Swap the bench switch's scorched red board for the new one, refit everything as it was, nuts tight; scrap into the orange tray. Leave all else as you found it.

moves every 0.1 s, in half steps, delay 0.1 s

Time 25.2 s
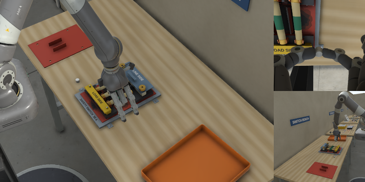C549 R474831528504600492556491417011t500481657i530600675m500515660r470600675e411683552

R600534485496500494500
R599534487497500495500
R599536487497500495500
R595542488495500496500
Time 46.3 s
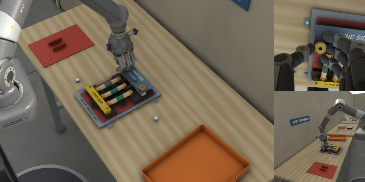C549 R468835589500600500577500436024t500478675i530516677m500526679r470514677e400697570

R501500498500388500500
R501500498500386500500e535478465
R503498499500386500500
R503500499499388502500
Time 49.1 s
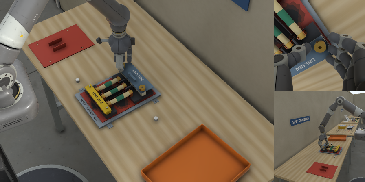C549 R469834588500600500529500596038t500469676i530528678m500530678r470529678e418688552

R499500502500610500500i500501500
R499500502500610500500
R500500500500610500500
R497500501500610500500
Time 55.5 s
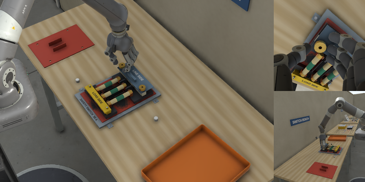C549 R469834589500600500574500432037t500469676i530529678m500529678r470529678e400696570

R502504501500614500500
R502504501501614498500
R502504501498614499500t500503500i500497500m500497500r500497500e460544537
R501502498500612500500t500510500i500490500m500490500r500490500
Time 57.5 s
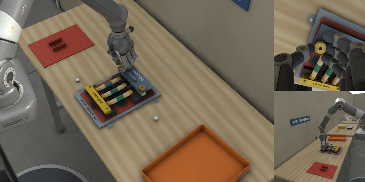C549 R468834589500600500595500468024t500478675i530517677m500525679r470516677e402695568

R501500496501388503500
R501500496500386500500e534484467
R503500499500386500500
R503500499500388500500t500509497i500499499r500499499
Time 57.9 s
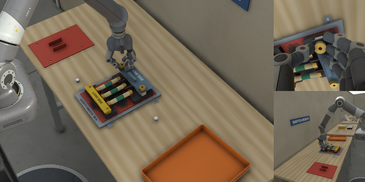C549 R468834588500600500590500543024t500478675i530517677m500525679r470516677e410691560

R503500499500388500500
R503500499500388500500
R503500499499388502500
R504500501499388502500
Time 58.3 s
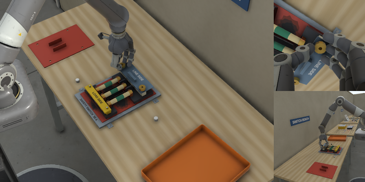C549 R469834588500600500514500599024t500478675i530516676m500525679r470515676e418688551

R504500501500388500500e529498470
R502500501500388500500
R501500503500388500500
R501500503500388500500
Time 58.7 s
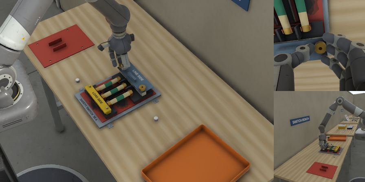C549 R469834588500600500442500581024t500478675i530516676m500525679r470515676e425688544

R501500503500388500500
R501500503499388502500t500508498m500489497e529506472
R499500502499388502500
R499502502500388500500
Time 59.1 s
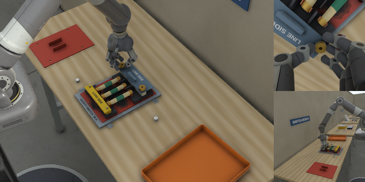C549 R470834588500600499400500508024t500478675i530516676m500526679r470515676e432689538

R497502501502390501500
R498498499500426500500
R500496500500472500500
R499492502
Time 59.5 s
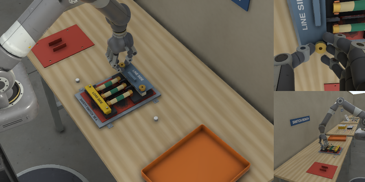C549 R470834589500600500411500454024t500478676i530516676m500526679r470515676e436690533

R500488500
R501488498
R501490498
R500494500
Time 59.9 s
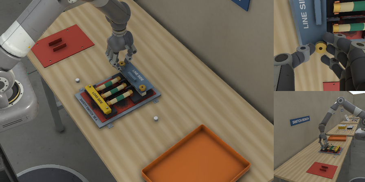C549 R470831589500600500411500455024t500479676i530516676m500526679r470515676e435689532

Ri500499500m500488496
hold
hold
R498488499
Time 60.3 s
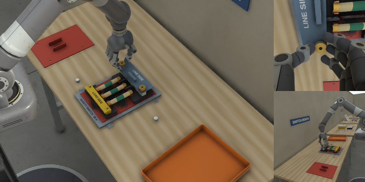C549 R470831589500600500411500455024t500478676i530515676m500526679r470515676e435689532

R498472499
R498452499500506500500
R497442503500516500500
R492452506499532502500
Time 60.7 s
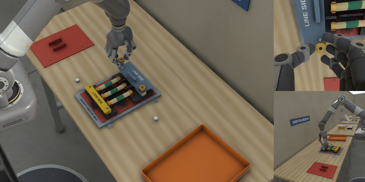C549 R469822589500600500408500460024t500478676i530515676m500526679r470515676e431683529

R487474508499548502500
R483496511500564500500e472490526
R477512511500578500500
R475518513500584500500
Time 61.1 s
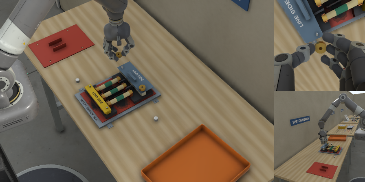C549 R465820591500600500400500507024t500478676i530515676m500526679r470515676e425681534

R477520513500586500500
R477520513499586502500
R477520513500586500500
R477520513500586500500
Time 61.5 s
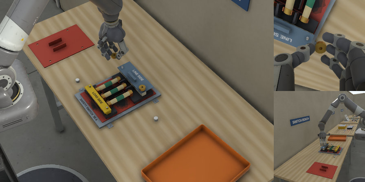C549 R459825594500600500432500573024t500478676i530515676m500526679r470515676e420682541

R475520513500586500500
R475520513500588500500
R475520513502588501500e463506540
R475518513502586501500e461508540
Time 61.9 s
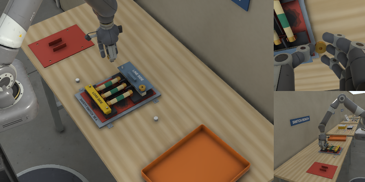C549 R454830597500600501493499600024t500478676i530515676m500526679r470515676e413683550

R477518513501586498500e464508538
R477518513501586498500e464510538
R477520513500584500500
R477524511500580500500
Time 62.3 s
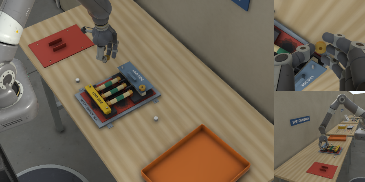C549 R449834600501600501549499587024t500478676i530515676m500526679r470515676e405686559

R479530512501574498500
R483548507500556500500
R490562505500536500500
R497558501500518500500
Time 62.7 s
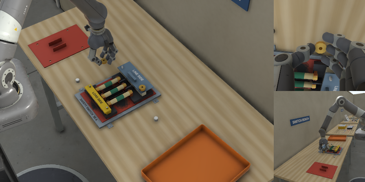C549 R445844602501600500581499558024t500478676i530515676m500526679r470515676e402693567

R499544502
R498530499
R499518497
R500506500
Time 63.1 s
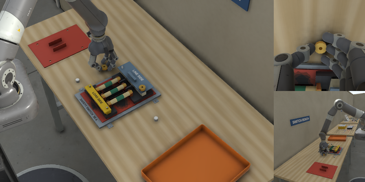C549 R445852602501600500583499556024t500478676i530515676m500526679r470515676e404698570

R500500500
hold
hold
R500498500500502500500t500505498m500490497
Rt500502499m500497499
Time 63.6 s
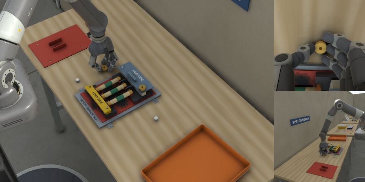C549 R445852602501600500583499556024t500478676i530515676m500526679r470515676e404698570

R500498500t500499500i500501500m500501500r500501500
R500498500t500498500i500502500m500502500r500502500
Rt500497500i500504500m500503500r500504500
Rt500496500i500505500m500504500r500505500
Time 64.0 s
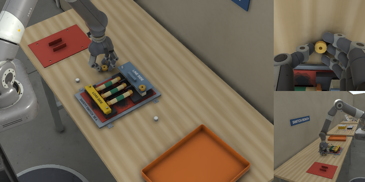C549 R445851602501600500583499556030t500476676i530517676m500529679r470518676e404698570

Rt500491500i500512501m500506499r500511501
Ri500511502m500503499r500511502
Ri500509502m500500499
Ri500505501r500505501
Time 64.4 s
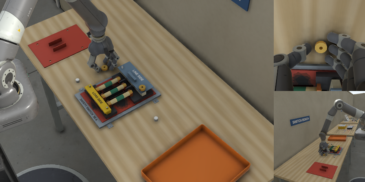C549 R445851602501600500583499556040t500468676i530528678m500532678r470529678e404698570

R500496500
R500486500
R501472498
R503450497500504500500
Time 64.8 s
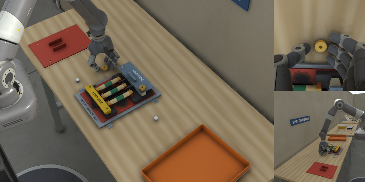C549 R445847602501600500583499555040t500468676i530530678m500531678r470530678e403696568

R507432492500512500500t500501500m500499500
R516434484500528500500i500499500m500498500r500499500
R524448474500546500500
R535466465499564502500
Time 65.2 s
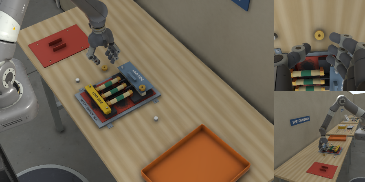C549 R449835598502600501593498537038t500468676i530530678m500530678r470530678e398687563

R544476456499580502500e489498502
R548480451500586500500
R546480450500588500500
R548482451499588502500
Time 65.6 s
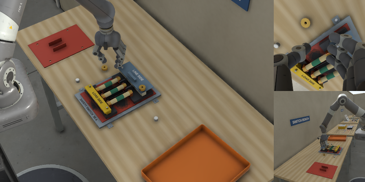C549 R459829588501600500596499473038t500468676i530529678m500529678r470529678e397687564

R548482451499588502500
R548480451500588500500
R548480451498588499500
R548480451498588499500
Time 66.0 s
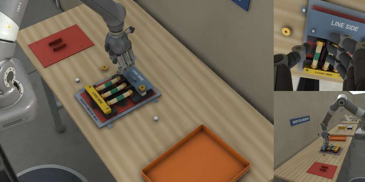C549 R471825576500600499550499413038t500468676i530529678m500529678r470529678e398689565

R548482451500588500500
R548482451500588500500
R548480451500588500500e509528518
R548480451501588498500
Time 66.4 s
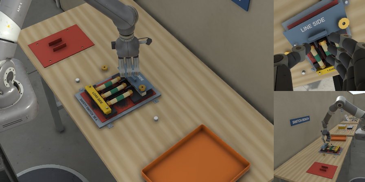C549 R480821566499600500492500400038t500468676i530529678m500529678r470529678e400694568

R548482453501586498500
R543490455500576500500
R536502463500564500500
R525528475498548499500
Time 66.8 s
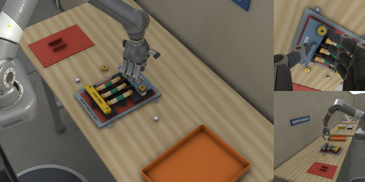C549 R490819557500600500437500422038t500468676i530529678m500529678r470529678e405701571

R517552482498530499500
R508562490500516500500
R504558495
R500542500501500498500
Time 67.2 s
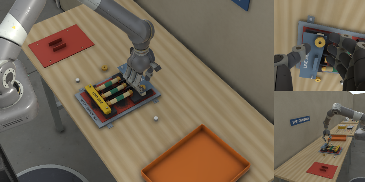C549 R492832555499600500426499433038t500468676i530529678m500529678r470529678e411710573

R497526501t500504500i500496500m500495500r500496500
R498514499t500510500i500490500m500494500r500490500
Rt500510500i500495500r500494500
R500500500t500505500i500495500m500499500r500495500
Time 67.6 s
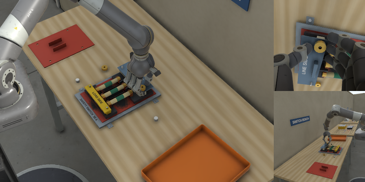C549 R492835555500600500426500432027t500475676i530523678m500526679r470522678e411713574

R500502500t500500499i500499500m500498499r500501500
R500502500t500504498i500497499m500495498r500498499
Rt500510496i500495498m500492497r500495498
Rt500513496i500493498m500491498r500493498
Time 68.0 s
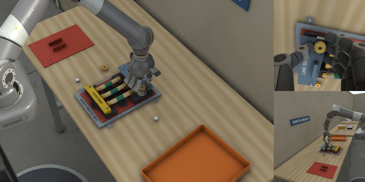C549 R492835555500600500426500432025t500477675i530520677m500525678r470521677e411713574

Rt500512496m500491498
R500500500500492500500m500490497
R498500499500454500500t500511496i500498499m500488497r500497499
R498500499500412500500r500498500
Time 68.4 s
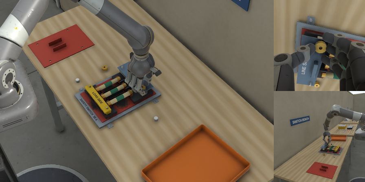C549 R492835555500600500438500422023t500479675i530515676m500526678r470515676e412711573

R496500499500390500500e520462467
R496500499500386500500i500499500
R499500497500386500500m500487497r500499500
R499500497500384500500
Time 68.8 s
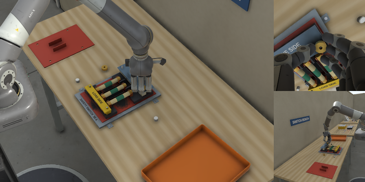C549 R492835555500600500519500402023t500480674i530514675m500526679r470514676e417702564

R499500497500384500500
R499500497500384500500
R499502497500384500500
R501502498500386500500
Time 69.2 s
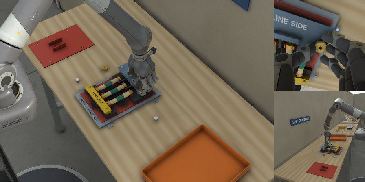C549 R491835555500600500593500463022t500480674i530514675m500526679r470513676e423694553

R501500498500386500500e524482460
R501502498499386502500
R503502499499384502500
R503502499500384500500t500510497i500499500m500486496
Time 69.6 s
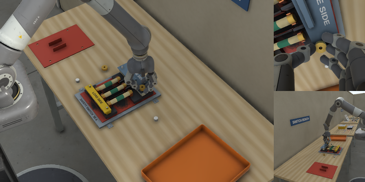C549 R491835554500600500587500549022t500480674i530513675m500525679r470513676e428690544

R503502499500386500500
R502502501500386500500
R502502501502384501500
R502502501501386503500
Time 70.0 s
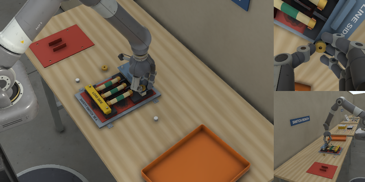C549 R492835554500600500517500599022t500480675i530513675m500525679r470513676e434688533

R501502503499386502500e519502464
R501502503500384500500
R499502502500384500500
R499502502502386501500
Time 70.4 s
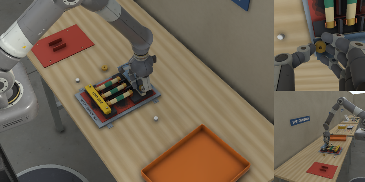C549 R492834554500600500434501575022t500480675i530513675m500525679r470513676e438688524

R499502502501386503500
R499502502499390502500t500508498m500489497
R499502502500430500500t500503499m500496499
R498500499500482500500t500499500i500501500m500501500r500501500
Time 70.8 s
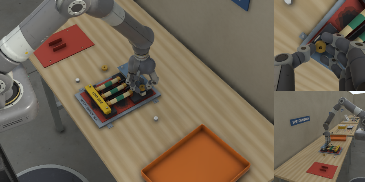C549 R493834554500600500402500520023t500480675i530513675m500526679r470513676e442689516

R496500499500542500500t500498500i500502500m500502500r500502500e491494520
R496500499500590500500t500497500i500504500m500503500r500504500
R498498499500612500500t500496499i500505500m500504499r500505500
R499500497500616500500t500492500i500511501m500504499r500511501
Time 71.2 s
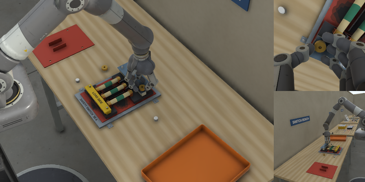C549 R492834554500600500428500569029t500476675i530516675m500529679r470516676e439688522

R499500497500616500500t500491500i500511502m500501499r500511502
R498498499500616500500t500494501i500510502r500509502e476498545
R497498501500614500500
R497500501500614500500m500499500r500503501
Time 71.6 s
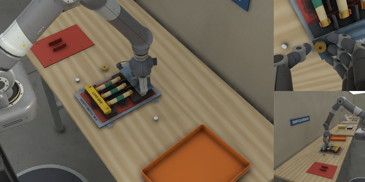C549 R491834554500600500520500598038t500469676i530528677m500530678r470527678e434688531

R498500499500614500500i500502501
R500500500500614500500
R497500501500614500500
R497500501500614500500e474512552
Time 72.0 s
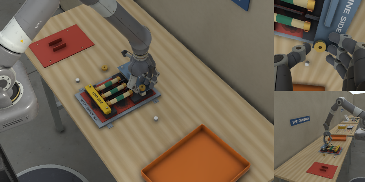C549 R491834554500600500583500556038t500469676i530529678m500530678r470529678e430689540

R499500502498614499500
R499500504498614499500
R499500502500614500500
R502500501500614500500
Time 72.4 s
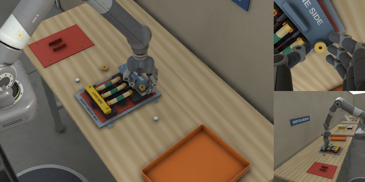C549 R491834555500600500596500471038t500469676i530529678m500529678r470529678e424693552

R502500501500614500500
R501502503500614500500
R500502500500614500500
R502502501498614499500
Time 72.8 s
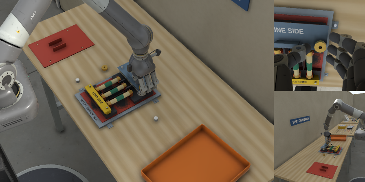C549 R492834555499600500538500407038t500469676i530529678m500529678r470529678e419699561

R502504501498616499500e473546550
R502504501500614500500t500503500i500496500m500496500r500496500
R503504499501612498500t500510500i500494500m500490500r500494500
R503502499500608500500m500495500
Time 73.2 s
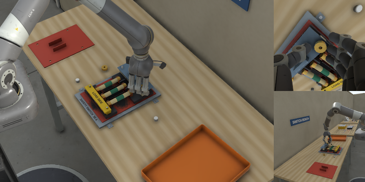C549 R492835555500600500452500412032t500471676i530526678m500527678r470526678e413709571

R500502500500572500500t500505500i500494500m500500499r500494500
R500502500500526500500i500498500m500498499r500499500
Rt500503498i500498499m500493498r500498499
R501500498t500509497i500496498m500490498r500496498
